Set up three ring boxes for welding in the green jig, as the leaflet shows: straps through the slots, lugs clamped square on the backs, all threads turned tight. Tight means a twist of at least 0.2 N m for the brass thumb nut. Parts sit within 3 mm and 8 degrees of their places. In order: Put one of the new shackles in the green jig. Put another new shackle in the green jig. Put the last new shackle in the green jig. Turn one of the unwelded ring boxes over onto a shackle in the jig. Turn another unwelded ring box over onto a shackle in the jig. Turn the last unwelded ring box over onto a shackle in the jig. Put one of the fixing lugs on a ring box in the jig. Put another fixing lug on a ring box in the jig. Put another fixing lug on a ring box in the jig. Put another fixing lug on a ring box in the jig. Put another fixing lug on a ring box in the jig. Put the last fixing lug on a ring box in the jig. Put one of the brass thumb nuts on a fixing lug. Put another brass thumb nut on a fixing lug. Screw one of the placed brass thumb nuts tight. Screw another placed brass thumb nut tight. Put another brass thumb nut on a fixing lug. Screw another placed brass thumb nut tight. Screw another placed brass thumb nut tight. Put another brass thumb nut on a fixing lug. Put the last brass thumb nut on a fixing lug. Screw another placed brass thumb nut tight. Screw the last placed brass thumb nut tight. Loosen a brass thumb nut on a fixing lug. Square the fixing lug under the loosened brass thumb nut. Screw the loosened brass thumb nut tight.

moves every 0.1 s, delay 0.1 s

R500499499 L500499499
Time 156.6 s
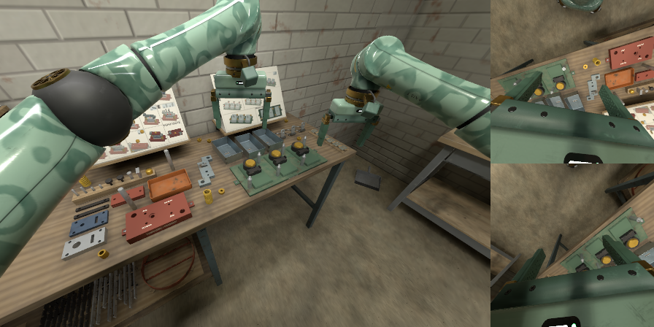C541 R575571356500600500400500502110e609534295 L501554351500600500400500503110e453520301

L499500500
L494501501
L486504502501499500500
L476507504
L467511504501498499500
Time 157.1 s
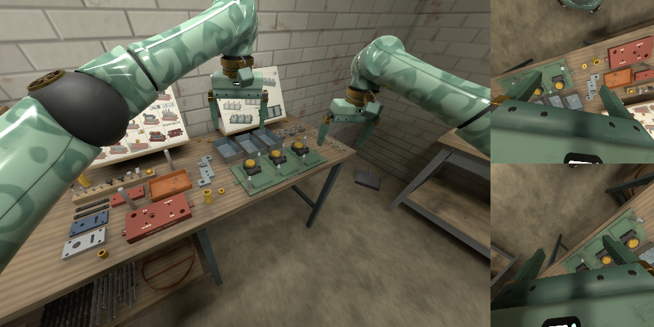C541 R575571356500600500400500502110e608534295 L498555351500600501400500503110e449521302

L459515502501498499500
L452519498501498500500e447511497
L448523493501498500500e442512492
L445527487501498500500e441515488
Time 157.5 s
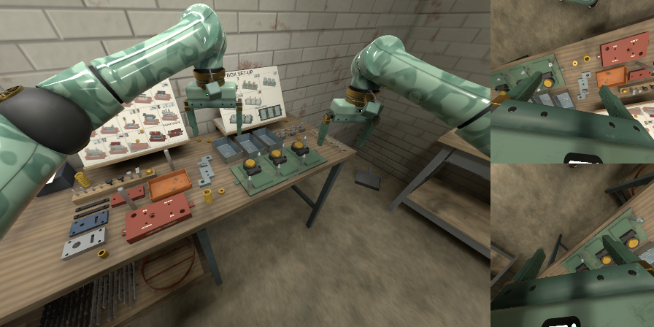C541 R575571356500600500400500502110e609534295 L481561352501600503400501500110e431526302

L444529480500498501500e440518481
L446531472499498501500e444517477
L450531466498498501500e446515471
L455529463497499500500e451513468
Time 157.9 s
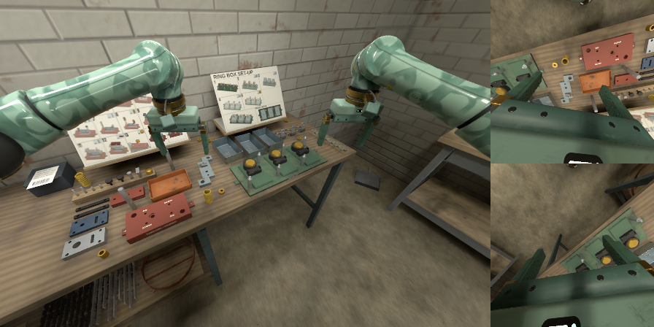C541 R575571356500600500400500502110e609534295 L457574344500600505400500497110e405533294

L462526462e459511468
L469522463497499500500
L476518466
L483513473498500500500
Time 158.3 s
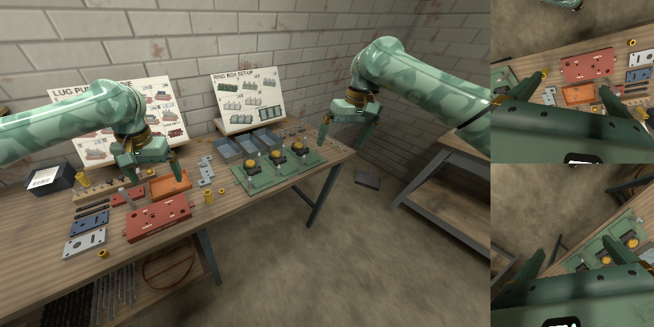C541 R575571356500600500400500502110e609534295 L440585329500600502400500495110e386539280

R500500500 L490508482498500500500
L496504491
hold
hold
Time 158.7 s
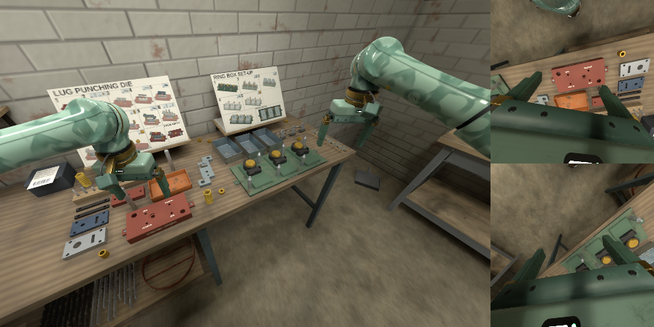C541 R575571356500600500400500502110e609534295 L435589321500600501400500495110e380541274

hold
R504506489500499500460
R508513478500498500460
R512520467500498500460
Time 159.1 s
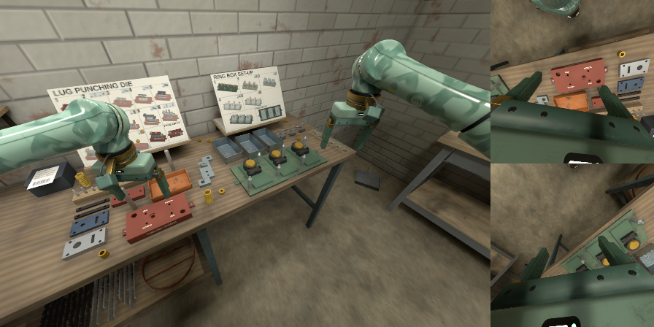C541 R576573353500600500400500501080e611535294 L435590320500600500400500495110e381541274

R515525459500498500480
R516527455500497501500
R515526457499497501500
R512520466499498500500
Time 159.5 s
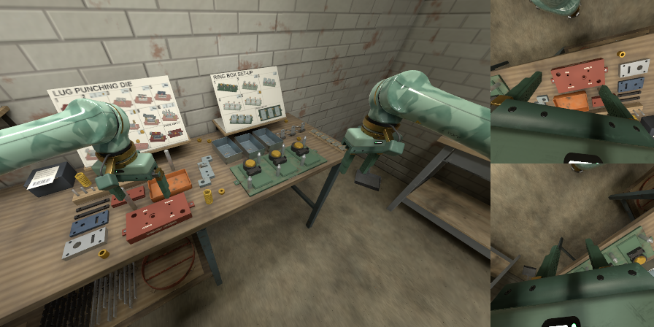C541 R582584336500600501400500497050e624541281 L435589321500600500400500495110e380541274

R508515475499498500500
R504508486
hold
hold
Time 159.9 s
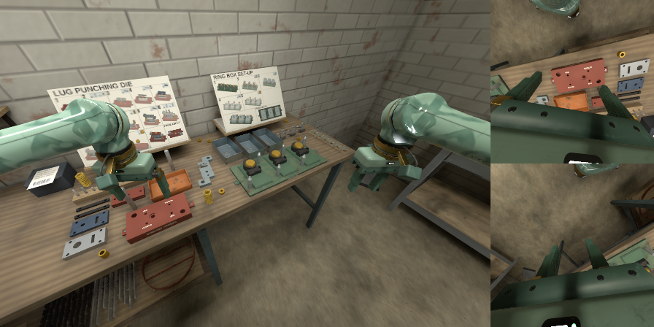C541 R585589328500600500400500495050e630543272 L435589321500600500400500495110e380541274

hold
B500499500
B502497502
B504495503
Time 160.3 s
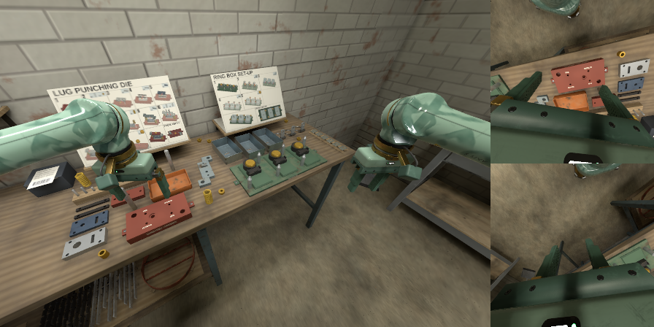C541 R585589328500600500400500495050e630543272 L435589321500600500400500495110e380541274

B507492505
B509489507
B511486508
B513484510
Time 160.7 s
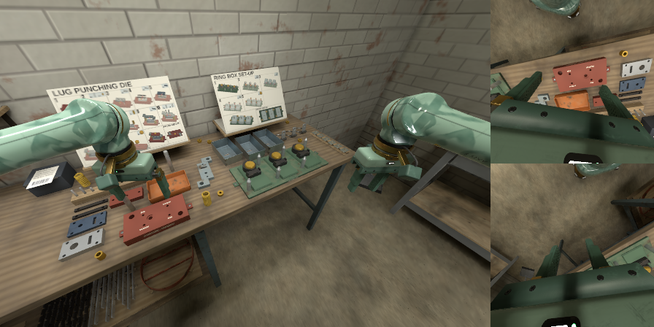C541 R585589327500600500400500495050e630543271 L435589321500600500400500495110e380541274

B515482512
B517479513
B518477514
B520474516
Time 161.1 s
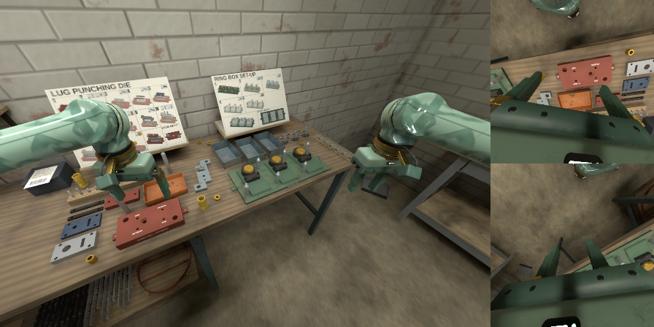C541 R585589328500600500400500495050e629543270 L435589321500600500400500495110e380541273

B522472517
B524471518
B525469519
B526467520
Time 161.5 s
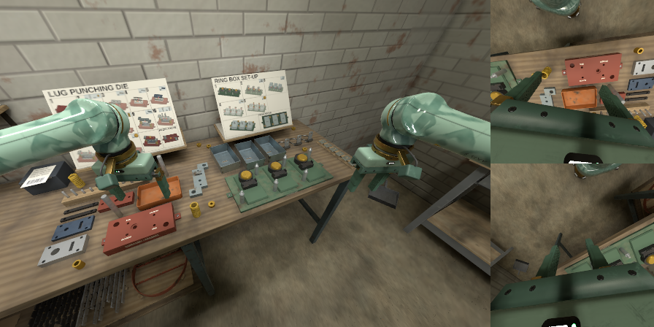C541 R585589328500600500400500495050e629543270 L435589321500600500400500495110e379541274

B527466521
B528465521
B529464522
B529464522
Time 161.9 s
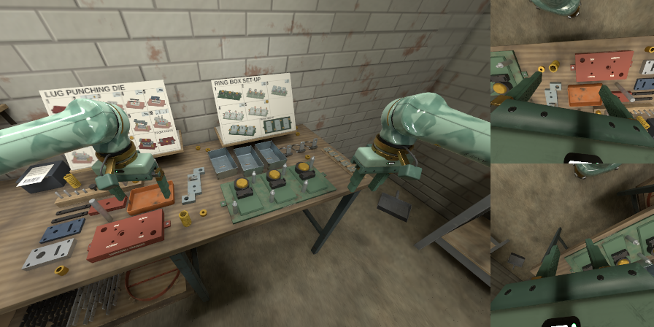C541 R585589328500600500400500495050e628543269 L435589321500600500400500495110e379541273

B530463523
B530464523
B530463523
B530463523
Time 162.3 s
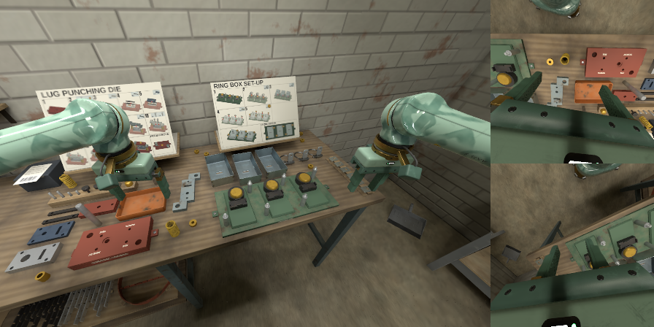C541 R585589328500600500400500495050e628543269 L435589321500600500400500495110e379541273

B529464522
B529464522
B529465522
B528466521
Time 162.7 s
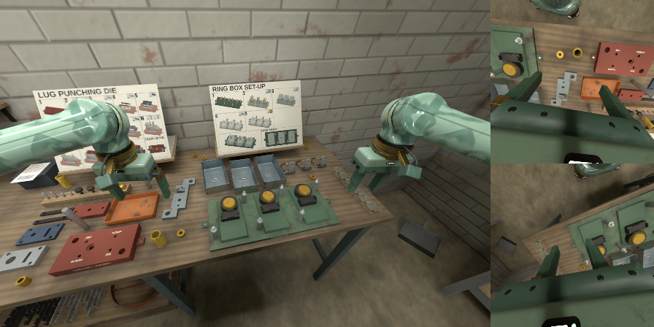C541 R585589328500600500400500495050e628543269 L435589321500600500400500495110e379541273

B527467520
B525469519
B524470518
B523471517
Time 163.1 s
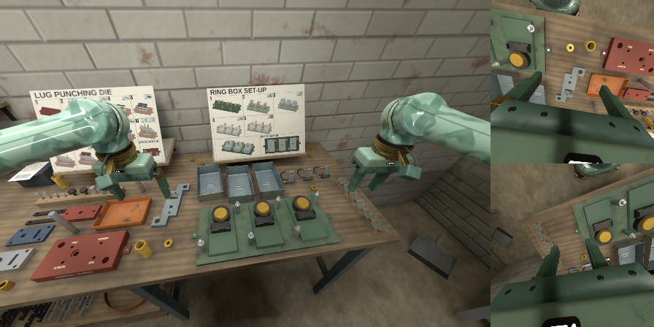C541 R585589328500600500400500495050e629543270 L435589320500600500400500495110e379541273

B521473516
B519476515
B517479514
B515481512
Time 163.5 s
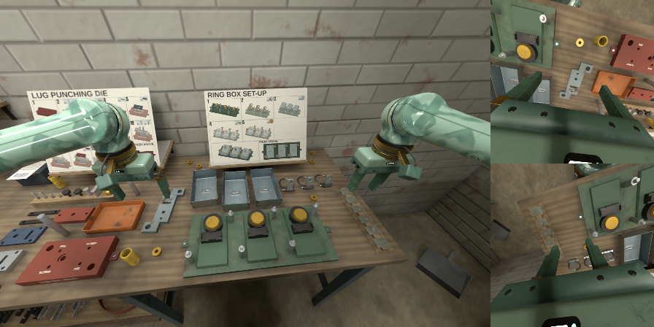C541 R585589328500600500400500495050e629543270 L435589320500600500400500495110e379541273

B513483510
B511486509
B509488507
B507491505
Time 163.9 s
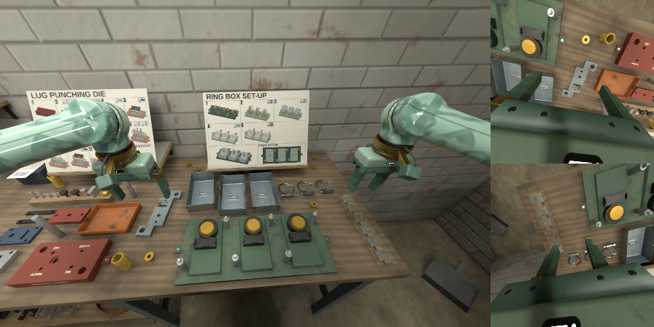C541 R585589327500600500400500495050e629543271 L435589320500600500400500495110e379541273

B505494504
hold
hold
hold
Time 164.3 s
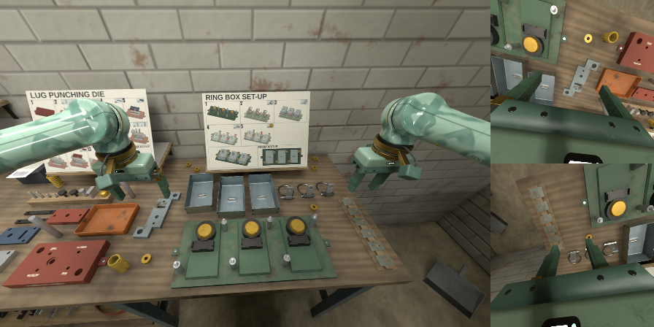C541 R585589327500600500400500495050e630543272 L435589320500600500400500495110e380541274

hold
hold
R491505509 L491502496
R481510518 L481504490
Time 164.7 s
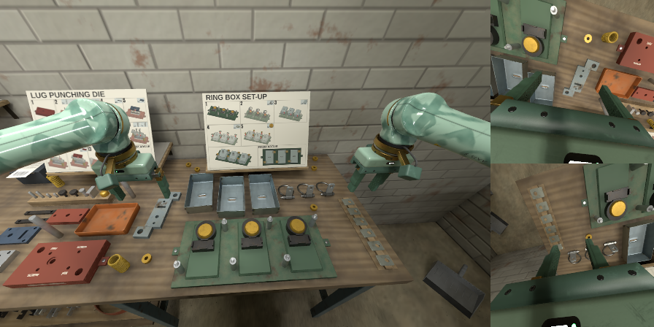C541 R585590328500600500400500495050e630543272 L435590320500600500400500495110e380541274

R471515527 L471507486
R464519535 L466508485500499500500
R461521538 L471507487
R461521539 L480505490
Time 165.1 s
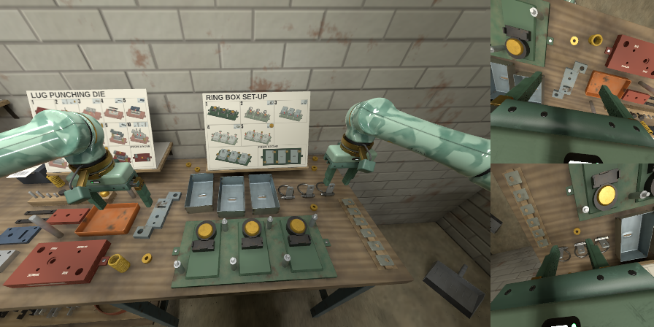C541 R572597341500600499400500495050e620547285 L423593315500600500400500494110e374542264

R461521539 L490502495
R461522539 L497500498
R462523538
R465523535502499500500
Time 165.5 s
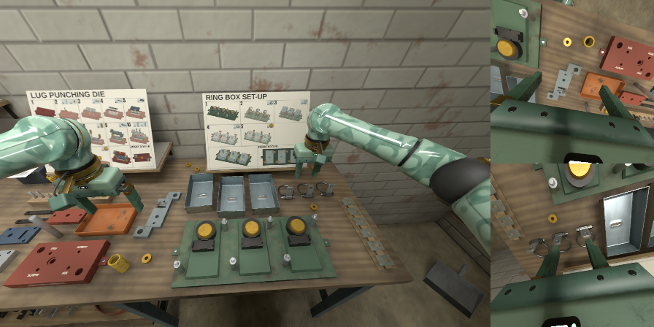C541 R555607358500600498400500495050e600552299 L419593313500600500400500494110e371542258

R475523523
R488522511
R497514504
hold
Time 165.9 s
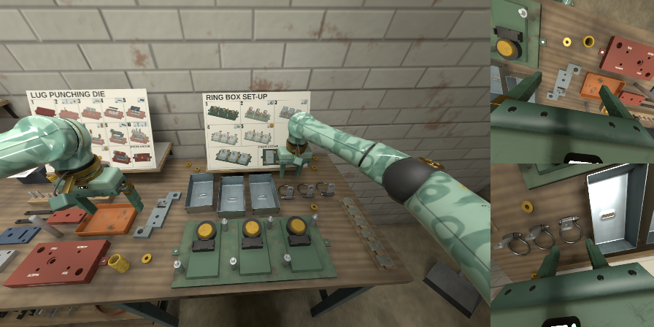C541 R546616366500600499400500494050e584557305 L419593313500600500400500494110e371542258

hold
hold
R502504492
R505510485
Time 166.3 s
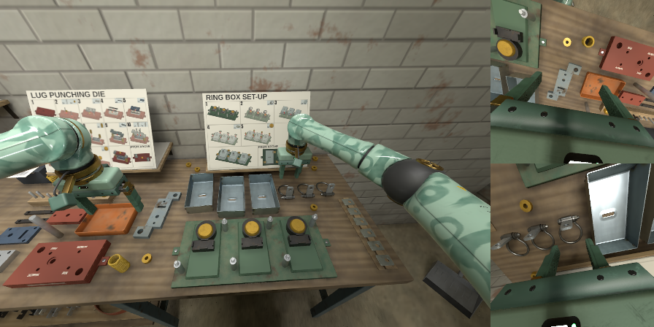C541 R546617366500600500400500494050e584558305 L419593313500600500400500494110e371542258

R506514483
R504515485
R502517491
R501517497
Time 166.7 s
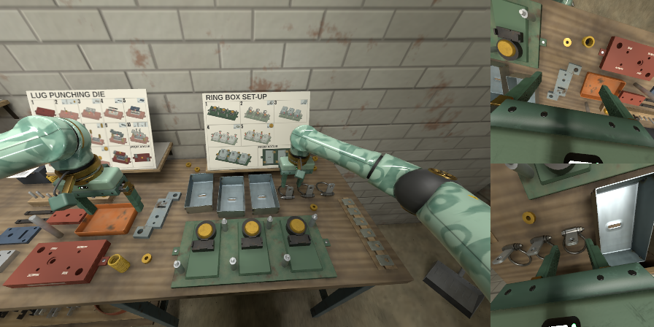C541 R548623360500600500400500494050e590562302 L419593313500600500400500494110e371542259

R500516499
R500514499
R500509500
R500502500
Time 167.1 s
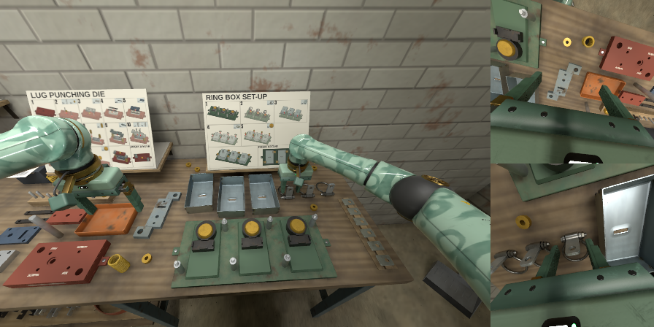C541 R548630359500600500400500494050e589565301 L419593313500600500400500494110e371542258

hold
R500499499500500500460
R500499500500500500460
R500499500500500500471
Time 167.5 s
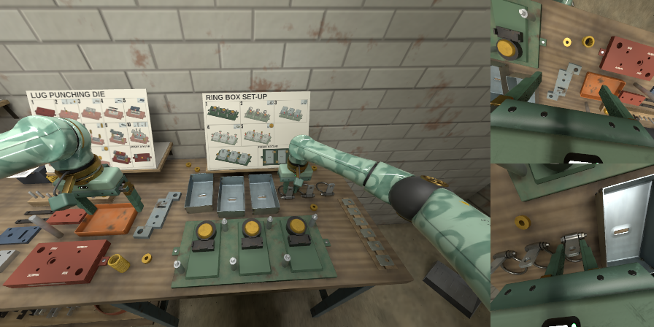C541 R548630359500600500400500494025e589566301 L419593313500600500400500494110e371542259

hold
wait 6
R498486496
R494472493
R491459490
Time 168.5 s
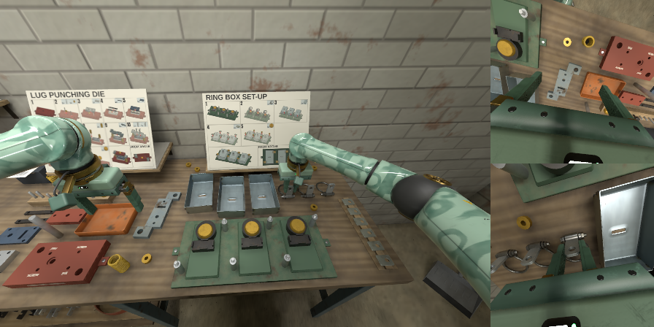C541 R547626358500600500400500494026e590565301 L419593313500600500400500494110e371542258

R486452486
R477455481500500500500
R467467476500500500500
R458481471501500500500
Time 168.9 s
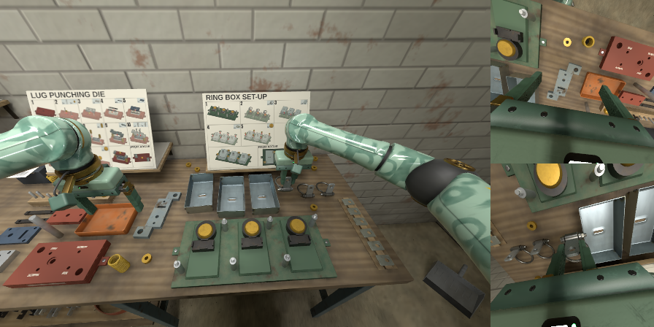C541 R539609352500600501400500494026e593556302 L419593313500600500400500494110e371542258

R453493468501500500500
R451498467501500500500
R451499468501500501500
R451499469502500501500
